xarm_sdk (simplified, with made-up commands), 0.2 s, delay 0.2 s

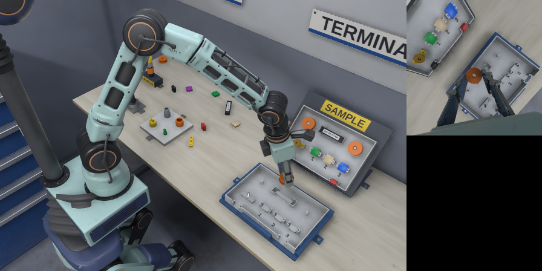R 417 -378 99, 21 -16 -96, -58 -81 1, 42. Base. Camera -221 -679 905, 50 52 -69, 71 -70 -1
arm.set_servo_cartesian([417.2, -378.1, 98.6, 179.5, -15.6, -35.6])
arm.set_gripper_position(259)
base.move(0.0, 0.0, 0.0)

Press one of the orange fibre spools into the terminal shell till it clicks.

arm.set_servo_cartesian([394.5, -464.2, 87.7, 179.5, -17.2, -43.5])
arm.set_gripper_position(200)
base.move(-0.2, -0.1, 0.0)
